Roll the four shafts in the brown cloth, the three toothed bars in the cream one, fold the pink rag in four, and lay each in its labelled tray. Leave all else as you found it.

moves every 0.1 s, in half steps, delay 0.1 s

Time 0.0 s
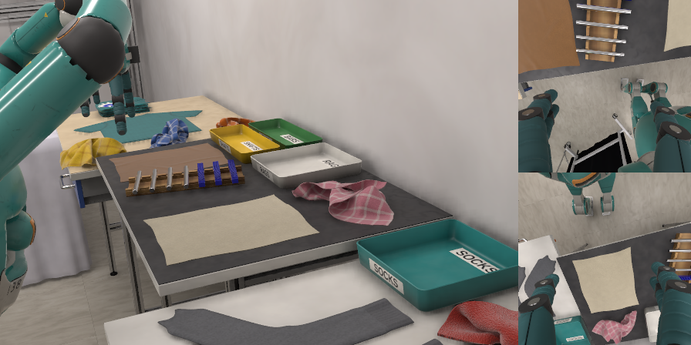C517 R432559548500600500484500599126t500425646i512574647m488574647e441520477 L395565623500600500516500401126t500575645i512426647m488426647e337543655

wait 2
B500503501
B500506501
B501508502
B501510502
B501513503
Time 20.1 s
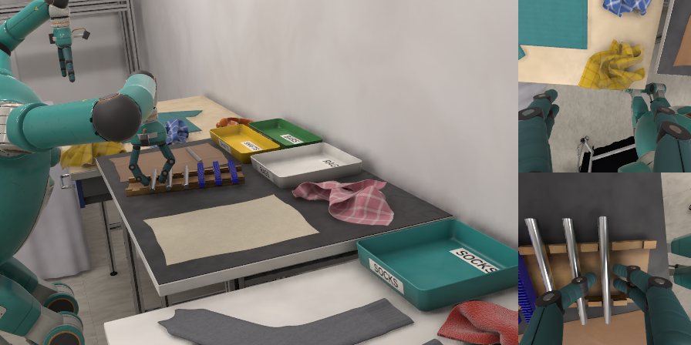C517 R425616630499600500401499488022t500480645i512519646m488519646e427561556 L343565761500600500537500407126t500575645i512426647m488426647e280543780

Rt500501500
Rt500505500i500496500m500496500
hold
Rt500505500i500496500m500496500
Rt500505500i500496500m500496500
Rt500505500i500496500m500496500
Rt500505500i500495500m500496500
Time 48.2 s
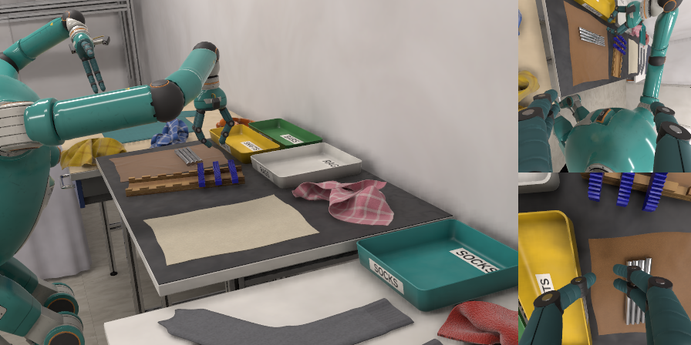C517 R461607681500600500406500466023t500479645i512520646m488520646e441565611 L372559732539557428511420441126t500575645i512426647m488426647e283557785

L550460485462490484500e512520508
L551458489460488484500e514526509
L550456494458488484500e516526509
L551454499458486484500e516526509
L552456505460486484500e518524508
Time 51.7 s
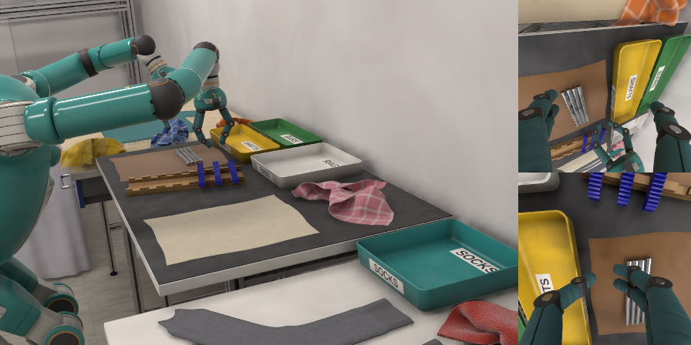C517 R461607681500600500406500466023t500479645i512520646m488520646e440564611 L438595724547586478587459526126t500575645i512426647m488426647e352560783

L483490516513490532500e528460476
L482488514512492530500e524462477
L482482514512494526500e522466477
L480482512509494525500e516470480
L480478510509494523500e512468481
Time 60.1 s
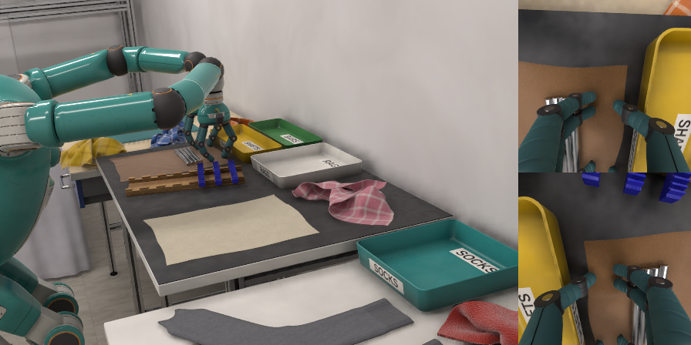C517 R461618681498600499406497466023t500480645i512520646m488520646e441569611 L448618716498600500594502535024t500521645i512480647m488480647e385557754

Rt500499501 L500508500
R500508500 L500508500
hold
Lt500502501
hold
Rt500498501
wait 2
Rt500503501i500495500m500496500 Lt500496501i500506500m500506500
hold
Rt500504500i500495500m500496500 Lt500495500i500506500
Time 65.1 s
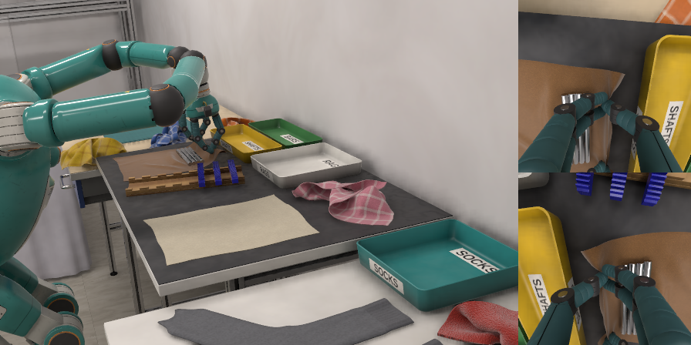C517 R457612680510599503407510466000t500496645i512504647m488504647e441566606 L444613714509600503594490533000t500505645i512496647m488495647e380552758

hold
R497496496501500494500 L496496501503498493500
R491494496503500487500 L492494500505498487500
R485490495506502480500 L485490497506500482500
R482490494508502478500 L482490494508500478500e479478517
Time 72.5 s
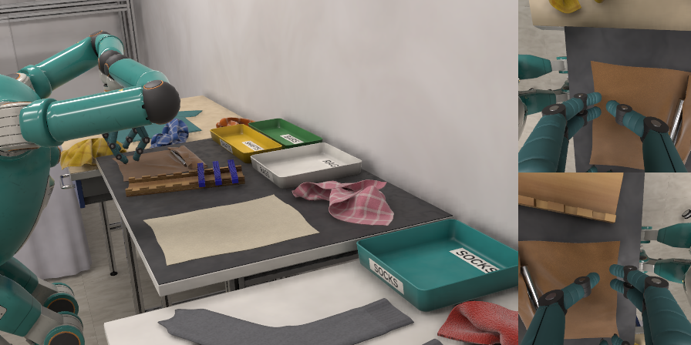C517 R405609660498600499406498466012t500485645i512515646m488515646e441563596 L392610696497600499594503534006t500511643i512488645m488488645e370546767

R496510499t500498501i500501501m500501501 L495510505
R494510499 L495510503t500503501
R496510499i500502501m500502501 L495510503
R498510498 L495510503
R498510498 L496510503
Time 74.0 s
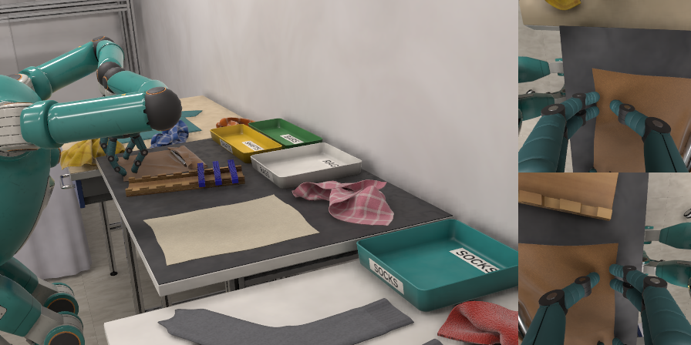C517 R403617660498600499406497466013t500484645i512515647m488515646e441566596 L390618697497600499594503534014t500516645i512485646m488485646e370550769

R500502500 L500502500
R500504500 L500504500
R500506500 L500506500
R500506500 L500506500
R500506500 L500506500
R500506500 L498506500
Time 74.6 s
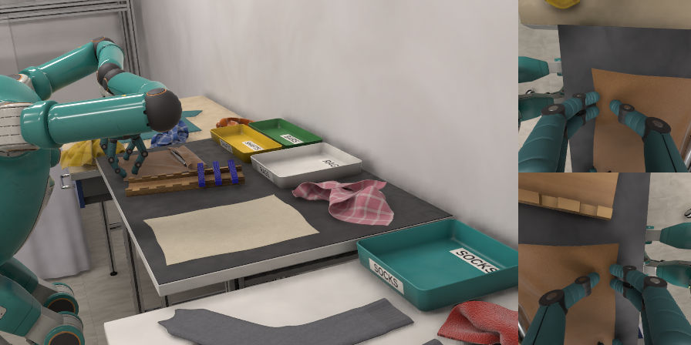C517 R403618660498600499406498466013t500484645i512515647m488515646e441567596 L390619697498600500594502534013t500516645i512485646m488485646e370550769

R500506500498500500500 L498506500t500501501
hold
Rt500499501
Ri500501500
Lt500501501
Rt500498501 Li500500501
Rt500501501i500498500m500498500 Lt500499501i500502501m500502500
R502506500t500504500i500496500m500495500 L500506502t500496500i500505500m500504500
R504506501i500496500 L505506503i500505500m500505500
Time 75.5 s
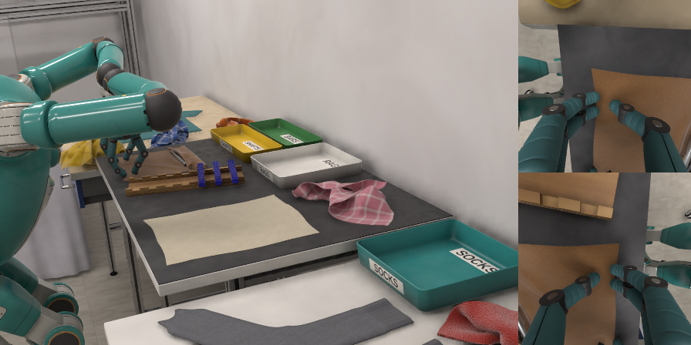C517 R403618660498600499406498466012t500485645i512515646m488514646e441567597 L390619697498600500594502534013t500515645i512485647m488485646e370550769

R506506501t500504500i500495500m500495500 L507506503t500496500i500505500m500505500
R506506501t500504500i500496500m500495500 L507506503t500496500i500505500m500505500
R506506501t500503501i500496500m500495500 L507506503t500497501i500504500m500505500
R507506503t500503501i500496500m500495500 L507506503t500497501i500504500m500505500
R507506503t500504500i500496500m500495500 L507506503t500497501i500504501m500505500
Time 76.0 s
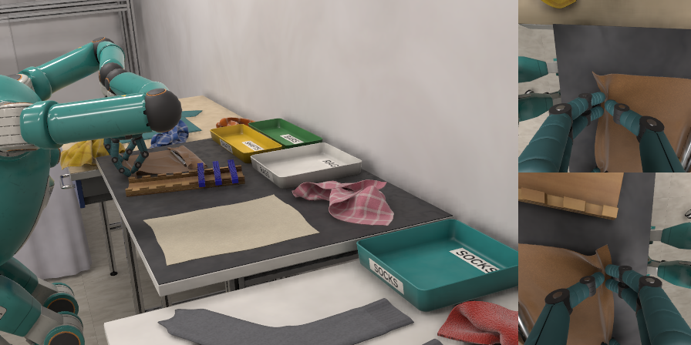C517 R405618660498600499406498466000t500492645i512508646m488507646e441567596 L391619698498600499594502534000t500508645i512493646m488492647e370551769

R509506502t500504500i500496500m500495500 L507506503t500496501m500505500
R509506502t500504500i500496500m500495500 L507506505t500496500i500503500m500506499
R509506502i500495500 L507508505t500496498i500504498m500505498
Rt500502500i500497500m500498499 L507508505t500485492i500514494m500515493
Rt500510495i500492496m500491496 L505506503t500475484i500522488m500523488
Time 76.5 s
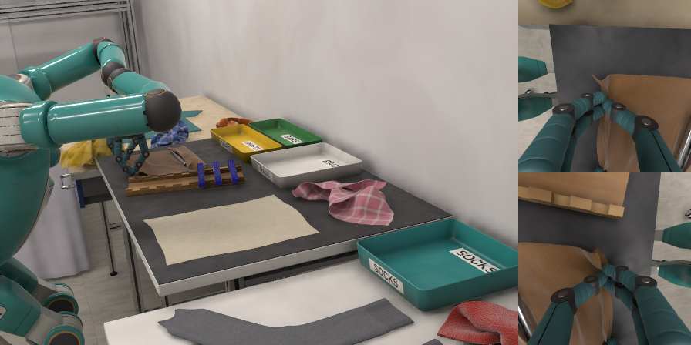C517 R406618661498600499406497466000t500495646i512505647m488504648e441567596 L393618698498600499594503534000t500506646i512494648m488494648e370551769

R504506499t500521488i500483491m500482491 Lt500470480i500526486m500526485
Rt500529480i500476486m500475485
Ri500478487m500477486 L500504502500500500500i500523487
Rt500524483 Lt500472481
Ri500482489m500480488 Lm500520488
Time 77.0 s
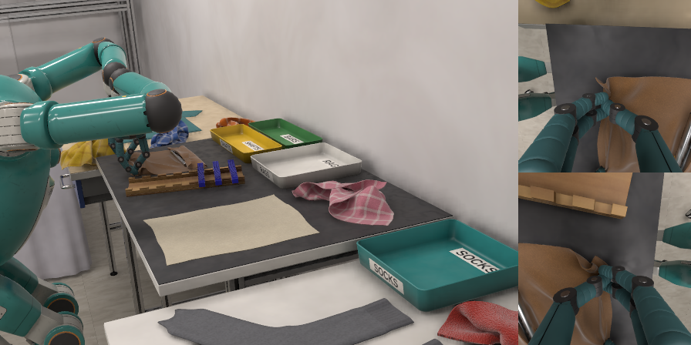C517 R407618661498600499406497466000t500501643i512499645m488499645e441567596 L393619699498600499594502534000t500504645i512497646m488500645e370551769

Lt500481486i500514491
hold
L500502500i500515491
Lt500481487m500516491
hold
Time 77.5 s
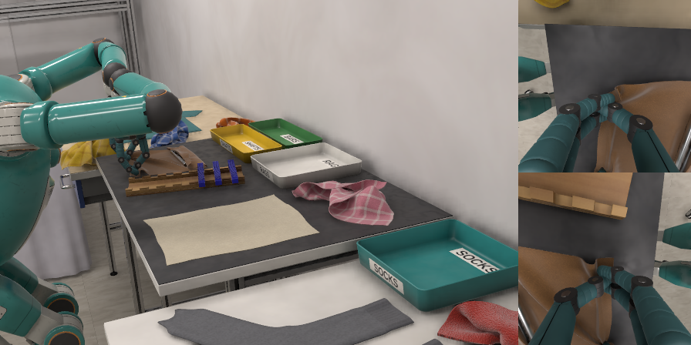C517 R407619661498600499406497466000t500502642i512498644m488497644e441567596 L393619699498600499594503534000t500495641i512506643m488505643e370551769

Lm500516491
Li500516490
Lm500517490
R500496500 L500498500
R502488502 L500490500
R504480501 L502482500
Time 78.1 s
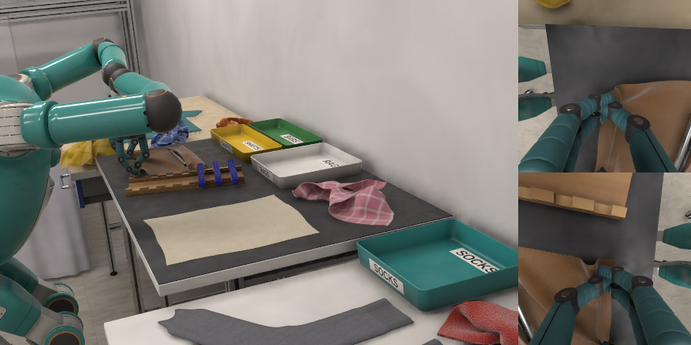C517 R407618661498600499406497466000t500502642i512498644m488497644e441567596 L393618699498600499594503534000t500494641i512505643m488506643e370551769

R504474501500500502500m500482489 L504474501498500502500
R507472503499502504500 L506472501
R507470505 L507472503499500504500t500482487
R507474503499500504500 L507476503499500504500
R504484501 L507482503499500504500
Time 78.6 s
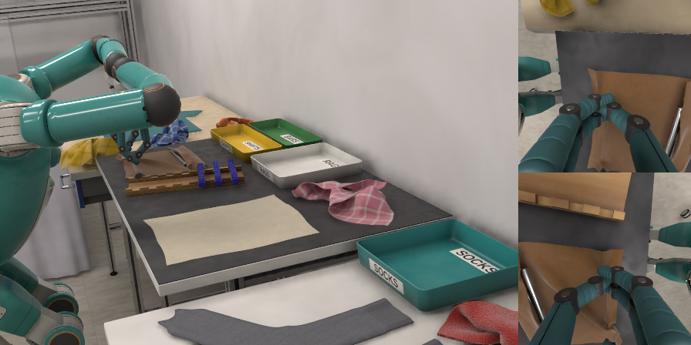C517 R408611662495600498406495466000t500502642i512498644m488497644e441564596 L395612699495600498594505534000t500493641i512505643m488507643e369549769

R504492501498500502500 L504490501498500502500
R502496502t500492503i500506503m500507502 Lt500512504i500491503m500489503
Ri500507503m500507503
Rt500493502m500507502 Li500492503
Rt500497501i500502501m500503501 Lt500485489i500513491m500512492
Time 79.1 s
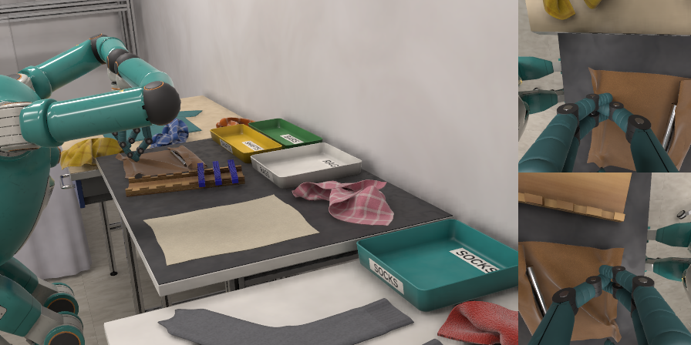C517 R409609662494600498406493466000t500500643i512501645m488500645e441563596 L395610699494600497594507534000t500496641i512502644m488504643e369548769

Rt500496501i500503501m500504501 Lt500491494i500509495m500507496
Rt500495501i500504501 Lt500512504i500492503m500491504
Lt500513505i500491504m500490505
Lt500511504i500491504
Lt500510504m500490504
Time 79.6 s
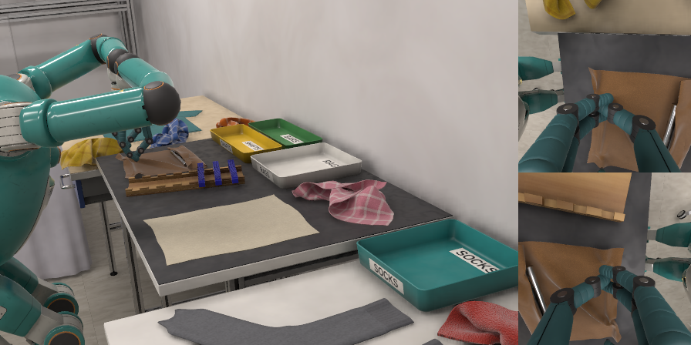C517 R409609662494600498406493466000t500499642i512501645m488500645e441563596 L395610699494600497594507534000t500497641i512504643m488504643e369548769

Rt500495501m500505502 Lt500511504i500490504
Ri500505502
Rt500495501m500506502 Lm500489505
Rt500495501i500506502 Lt500509503i500490505m500490505
hold
Rt500494502i500506503m500507503 Li500490505
Rt500494502i500507503 Lt500508503m500489505
R498500500t500493502i500508503m500508503 Lt500509503i500488505m500488505
R496502499502500498500t500487503i500514504m500514504 L495502497t500515503i500482506m500482506
R491504498t500478503i500523504m500523504 L493506495502500498500t500525504i500475506m500473507
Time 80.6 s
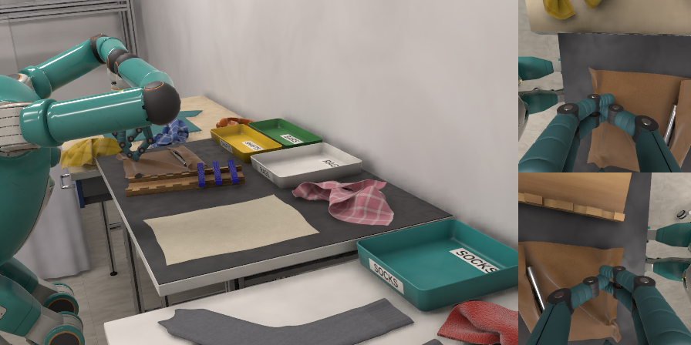C517 R409609662494600498406493466000t500498640i512501644m488500644e441563596 L395610699494600497594507534000t500498640i512505642m488506641e369548769

R491506498502500498500t500477502i500521502m500523502 L493506495503500495500t500529505i500470507m500474507
R492506500501500496500t500486501i500513500m500515500 L495506495t500529505m500474507
R491506498501498496500t500494501m500506500 L494506493502500498500t500517503i500482503m500480504
R491504498t500500501i500501499 L493506495502500498500t500504501i500494500m500490501
Ri500499499m500499499 Lm500495500
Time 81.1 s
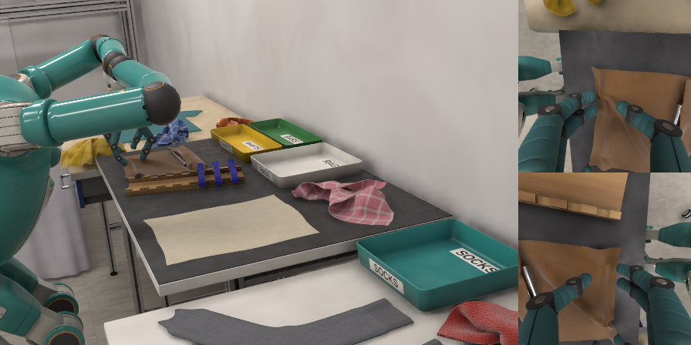C517 R407610662497600499406497466035t500473644i512525648m488526648e441563597 L394611698496600499594504534031t500527644i512477648m488480647e370548768

Rt500502500m500498499 L500500498t500498500i500501499m500499499
Rt500502500 Lt500498500
Ri500499500 Lm500501500
Rt500501501m500499500 Lt500499501i500501500m500501500
Rt500501501i500499500 Lt500499501
Rm500499500
Ri500499500 Lt500499500
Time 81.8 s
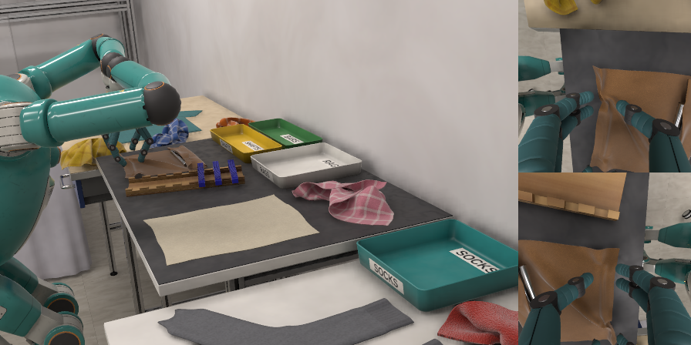C517 R406611661497600499406497465030t500476645i512523647m488523647e441563597 L393612697497600500594503534030t500524645i512477647m488477647e370548768

Rt500501500m500499499
Lt500499500i500501499m500501499
R500502502m500499500 L500500502
R501504506 L503504505i500501500
R502506508 L506506507
R502506508 L508506507
R502508508500502500500 L505506505
R502510508 L505508505
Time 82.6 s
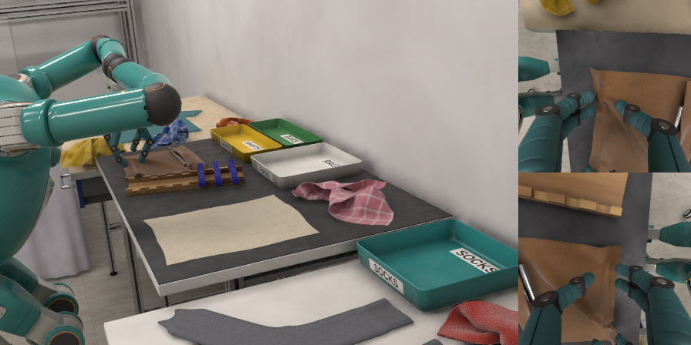C517 R406612663497600499406497465028t500477645i512522647m488522647e441564598 L394613699497600499594503534028t500523645i512478647m488478646e370549769

R502510508 L505508505498500500500
R502508508 L505510505
R501510506 L503510504e498498500
R498512502 L500510502
R498512502 L500510500
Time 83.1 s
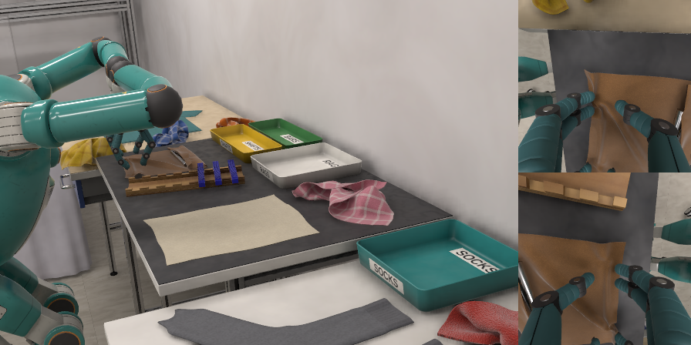C517 R407614665497600499406497466028t500477645i512522647m488522647e441566600 L395615700497600499594504534028t500523645i512478647m488478646e369550770

R498510502 L500512500
R500510502 L500510500
L500506500
hold
hold
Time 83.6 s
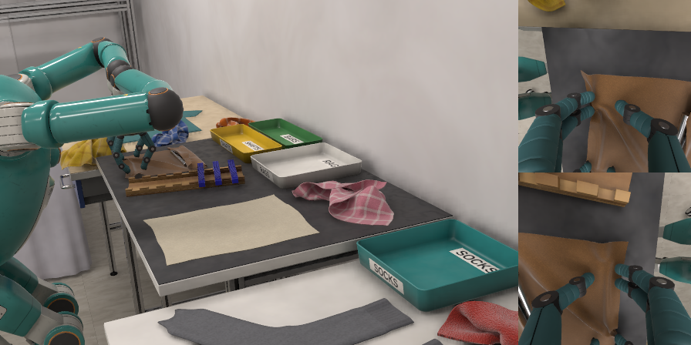C517 R407617665497600499406497466028t500477645i512522647m488522647e441567600 L395617700497600499594504534028t500523645i512478647m488478646e369551770

R500500500
R500502500 L500502500
R500504500 L500504500
R500506500 L500506500
R500506500 L500506500
R500506500 L498506500
R500506500 L498508500
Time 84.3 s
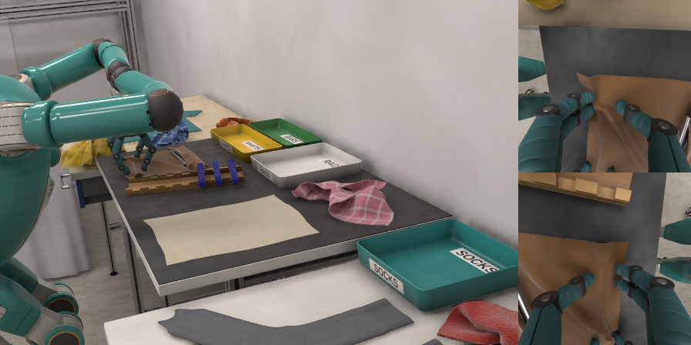C517 R407618665497600499406497466028t500477645i512522647m488522647e441568600 L395618700497600499594503534028t500523645i512478647m488478646e370552770

R500506500
L500506500i500499500
R500506500
hold
Lt500500501
hold
Rt500501501i500497500m500498500 Lt500497500i500502500m500502500
Rt500504501i500494500m500494500 Lt500492498i500506499m500506499
Rt500504500 Lt500487495i500511497m500510497
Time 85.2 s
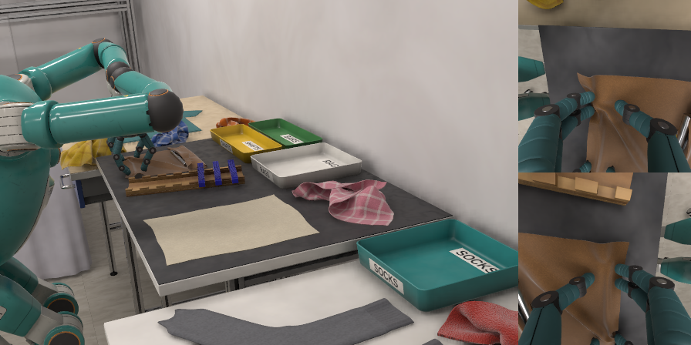C517 R407618665498600499406498466027t500477645i512522647m488522647e441568600 L395619700497600499594503534027t500522645i512478646m488478646e370552770

Rt500505500i500494500m500494500 Lt500486495i500511497m500511497
Rt500505500i500494500m500494500 Li500509498m500509498
Ri500495500m500494500 L500502500t500494499i500506499m500506499
Rt500504500i500495500m500494500 L500504500t500495499i500505499m500505499
Rt500505500i500495500m500494500 L500506500t500495499i500504499m500505499
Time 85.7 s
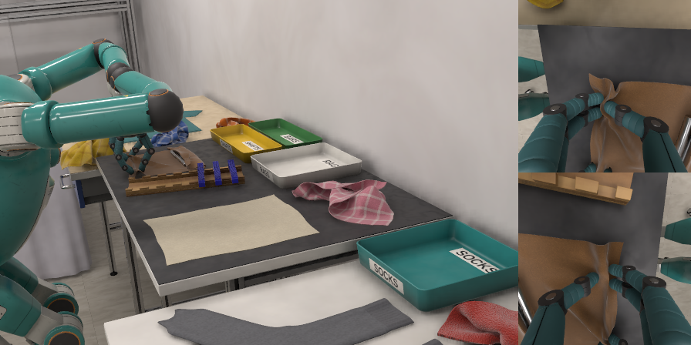C517 R407618665498600499406498466012t500484645i512513647m488513647e441568600 L395619700497600499594503534000t500508641i512491643m488491643e370552770

Ri500495500m500494500 Lt500495499i500505499
Rt500505500i500495500m500494500 Lm500505499
Rt500505500i500495500m500494500 Lt500494498
Rt500505500i500495500m500494500 Li500506499
Rt500505500i500495500 Lm500506498
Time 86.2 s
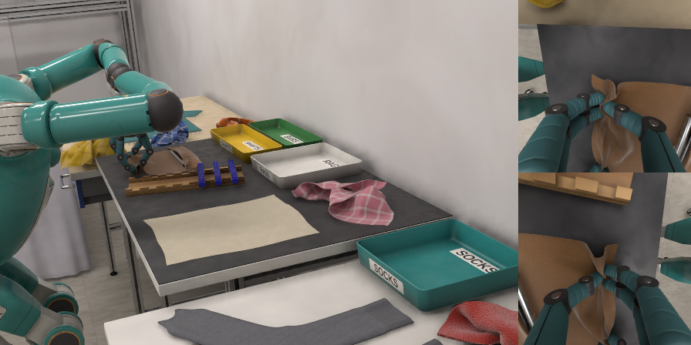C517 R407618665498600499406498466000t500489645i512506647m488504647e441568600 L395619700497600499594503534000t500507642i512492644m488492644e370552770

R500506498t500502499i500498499m500497499 Lt500494498
R500506498t500509496i500493497m500492496 Li500506498
Rt500515493i500489495m500488494 Lt500493497
Rt500517492i500488494m500487493 Lm500506498
L500506500
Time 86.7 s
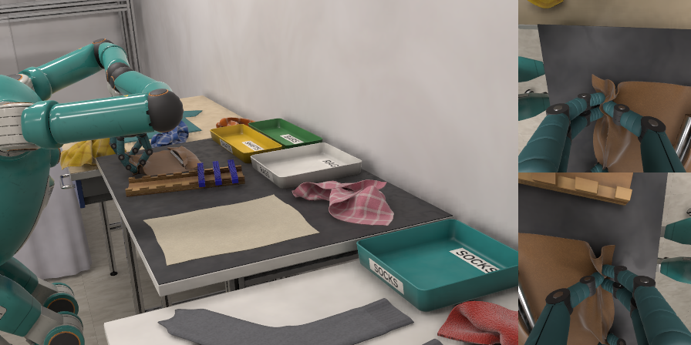C517 R407618665498600499406498466000t500490646i512503647m488501647e441568600 L395619700497600499594503534000t500507642i512493644m488492644e370552770

hold
hold
hold
hold
R500506498
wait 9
R500496500 L500494502
R502482500498500502500 L500482502
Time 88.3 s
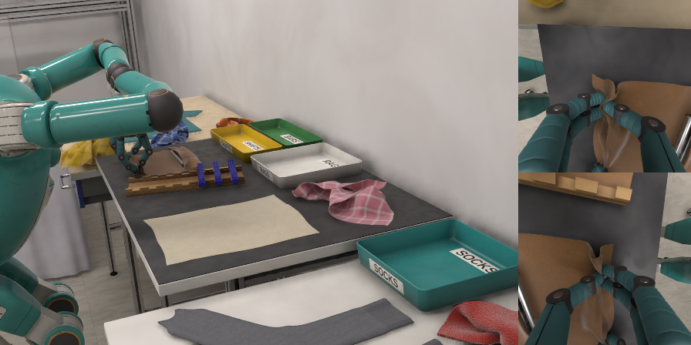C517 R407618665498600499406497466000t500491646i512503647m488501647e441568600 L395619700497600499594503534000t500507642i512493644m488493645e370552770

R506466501498500502500 L504468501500502500500t500493497i500506498
R508458500498500502500 L506458501
R513456501498500502500 L511456502498500502500m500506498
R517456503498500502500 L515458503499500504500t500492497i500507498
R522460506499500504500 L517458505499500504500
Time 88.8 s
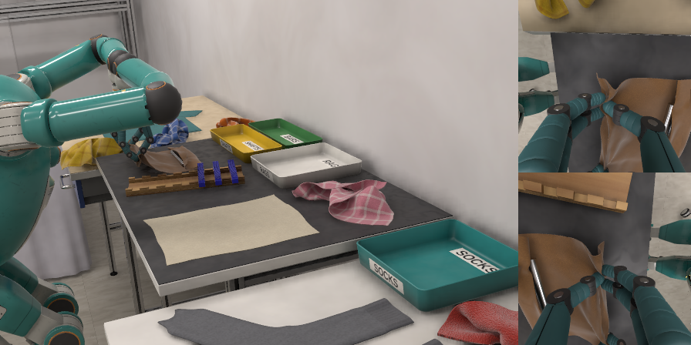C517 R409608665495600498406495466000t500491646i512503647m488501647e441564600 L397610700496600498594505534000t500506642i512493644m488493645e369549769

R524462505497500505500 L519460504499500504500m500507497
R528464506 L524464505t500491496i500508497
R530466508498500502500 L528468504498500502500e504484489
R532470508498500502500e495472497 L532470506499500504500m500508497e501488496
R537472509498500502500e493462495 L535472509e508490488
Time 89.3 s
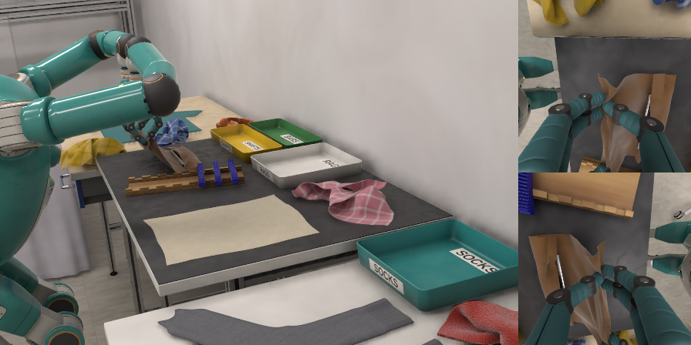C517 R416598667492600497406491466000t500491646i512503647m488501647e440559600 L403600702492600497594508533000t500506643i512493645m488493645e369545768

R539476510498500502500e495472497 L537474509500500502500
R541482510e497486507 L539480508500500502500
R541486510e497486505 L539486510
R541488512500500500500e495478505 L539488512
R542488514e495480507 L541490512
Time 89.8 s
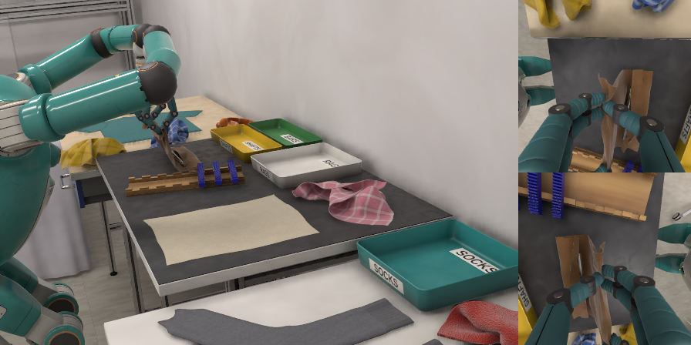C517 R426593670490599496407489466000t500491646i512503647m488501647e439553601 L413594704490599497594510533000t500506643i512493645m488493645e372543764

R542490514 L541492510500500500500
R535496509 L532496508
R524500505 L522498508
R511500504 L511500504
hold
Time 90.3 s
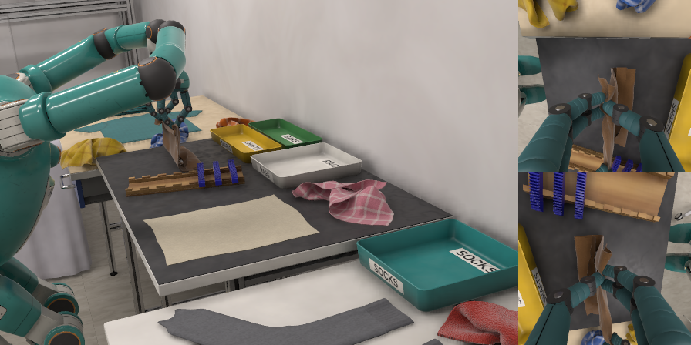C517 R435591672490599496406489466000t500491646i512503647m488501647e439551603 L422593707490599497594511533000t500506643i512493645m488493645e375544761

hold
hold
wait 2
R509498502 L509498502
R519496504e497488507 L520496506
R530494508e494476509 L530496508
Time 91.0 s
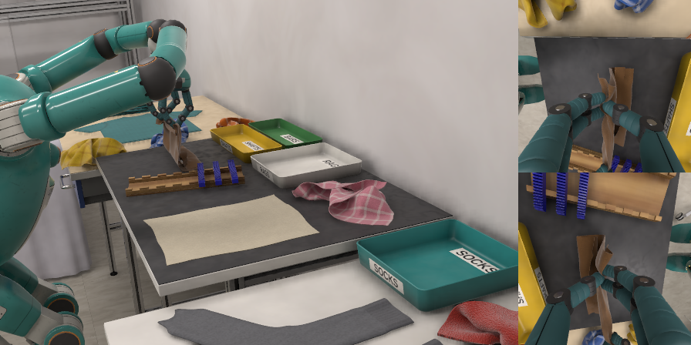C517 R436591673490599496407489466000t500491646i512503647m488501647e439551603 L423592707490599497594510533000t500506643i512493645m488493645e375544761

R535494511 L535498509
R535498511 L535498511
R535500511502500498500 L535500511500498498500
R535506511 L533506511
R533512509501500496500 L533510509501500496500
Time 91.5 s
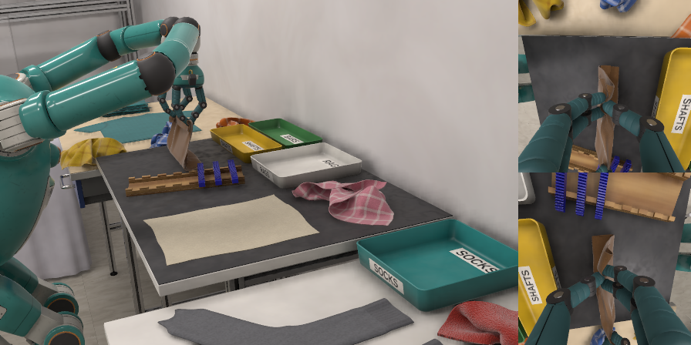C517 R445590676490599497406490466000t500491646i512503647m488501647e438548607 L432592710491599496593510534000t500506643i512493645m488493645e379545757

R533520509 L533516509
R533524509501500496500 L533522509501500496500e510506490
R531526510501500496500 L529524510501500496500
R526524509501500496500 L526524509501500496500
R524526507501500496500 L524528507501500496500
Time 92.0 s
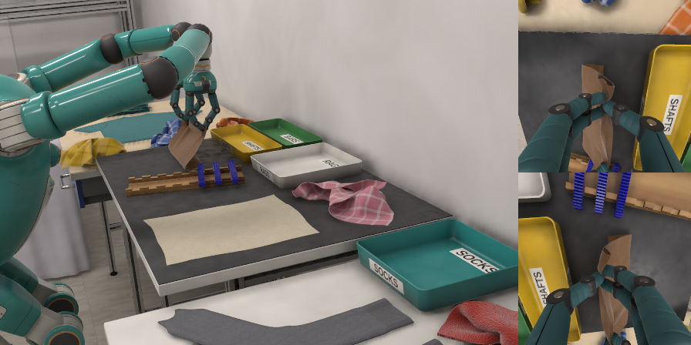C517 R454596679494600497406493466000t500491646i512503647m488501647e439551610 L440597713494600497594507534000t500506643i512493645m488493645e381547755

R524530507 L524530505501500496500
R522534508501500496500 L520532506501500496500
R518534506503500495500e502508502 L518532506501500496500
R513534505 L513534505501500496500
R511534504501500496500 L511534504501500496500
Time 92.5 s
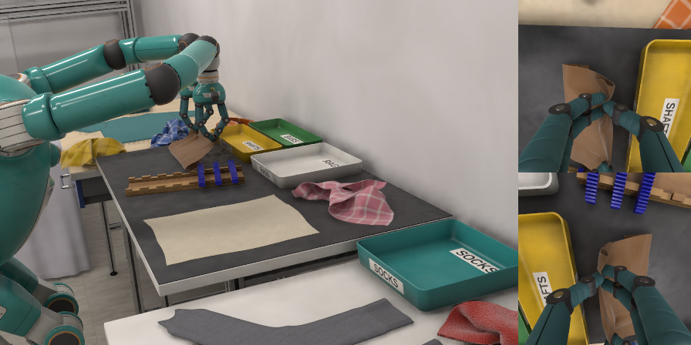C517 R459604680497600499406497466000t500491646i512503647m488501647e439555611 L446606715497600499594503534000t500506643i512493645m488493645e383552754

R509538502501500496500 L509536502501500496500
R507536503503500495500 L506536501
R504528501 L504528501502500498500
R502520502 L502518502e498500500
L500510500500500498500
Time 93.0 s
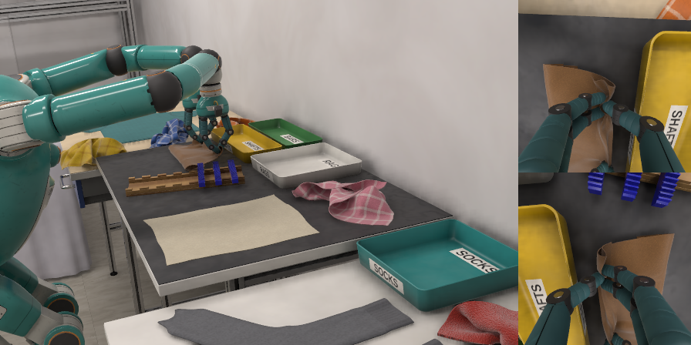C517 R461613681500600500406500466000t500491646i512503647m488501647e440559611 L448614715500600500594500534000t500506643i512493645m488493645e384556754

L500502500
R500500500
hold
hold
hold
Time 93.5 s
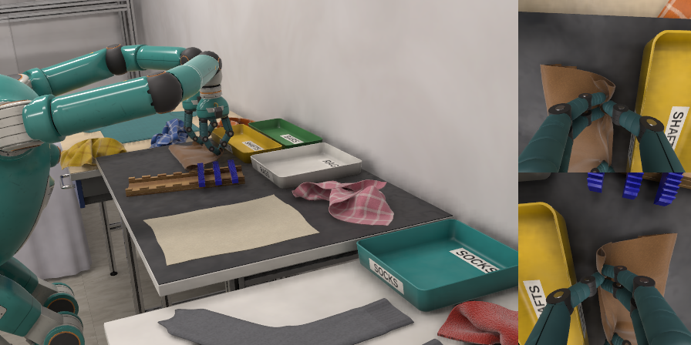C517 R461614681500600500406500466000t500491646i512503647m488501647e440560611 L448615715500600500594500534000t500506643i512493645m488493645e384556755

hold
hold
R500498500 L500498500
R500496500t500513494i500492496m500492496 Lt500494497i500506497m500505497
Rt500502497i500503498m500503498 L500498500t500503501i500498500m500498500
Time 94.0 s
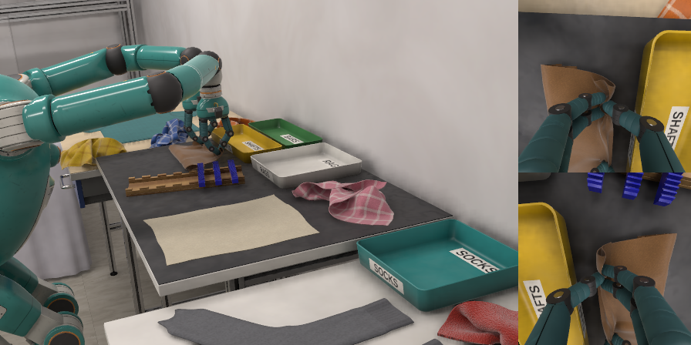C517 R461613681500600500406500466000t500491646i512503647m488501647e440560611 L448615715500600499594500534000t500506643i512493645m488493645e384556755

Rt500492500i500512500m500514500 Lt500511502i500490501m500490501
Rt500489500i500514500m500516500 Lt500513503i500489502m500489502
Ri500513501m500514501 Li500491501
Ri500506501m500507501
Rt500499500 Li500498500
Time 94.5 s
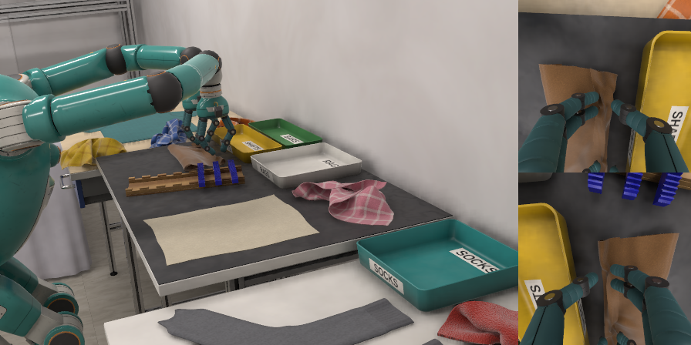C517 R461613681500600500406500466018t500481645i512517646m488517646e440559611 L448614715500600499594500534018t500518645i512483646m488483647e384556755

Lm500499500
R500498500t500496501i500504500m500504500 L500498500t500504500i500496500m500496500
R500490500t500487501i500513500m500513500 L500490500t500512500i500488500m500488500
R498480498t500480500i500520500m500520500 L498480498t500519500i500480500m500480500
R495474497500500498500t500478500i500523500m500523500 L495474497502500502500t500522500i500477500m500477500
R491474498 L493472495
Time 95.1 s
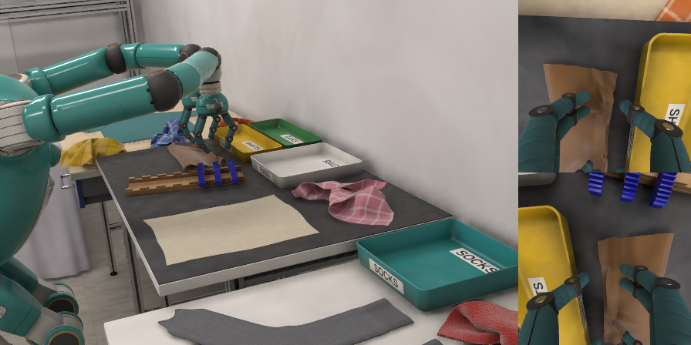C517 R461610681500600500406500466050t500466646i512533647m488533647e440558611 L447612715500600500594500534049t500534646i512468647m488468647e384555755

R485476499 L489474494
R479480498 L482478492
R472482496 L477482487
R466484495 L472484483
R464490495 L470488482
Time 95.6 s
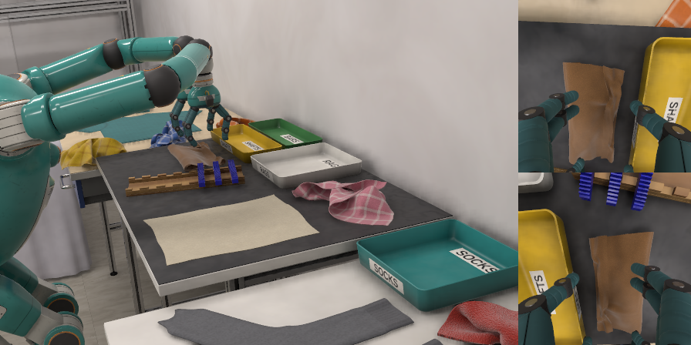C517 R456605680501600500406501466073t500454646i512545647m488545647e440555609 L443606713500600500594500534073t500545646i512455646m488456647e382551755

R464494495e498486490 L470494482t500501500
R466500495 L470500484
R468502492 L472504485
R470508492 L472508485e491492508
R470510492 L472510485
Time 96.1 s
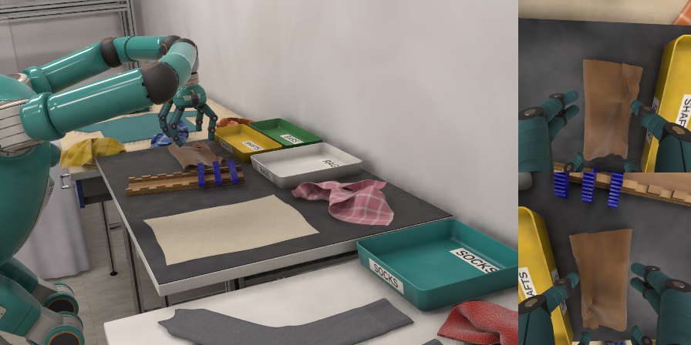C517 R447604679501600500406501466073t500454646i512545647m488545647e439553606 L435605708500600500594500534073t500546646i512455646m488456647e380550758

R476510495 L479510488
R485508497 L486508493
R493504497 L493504495
L498502498
R500500500
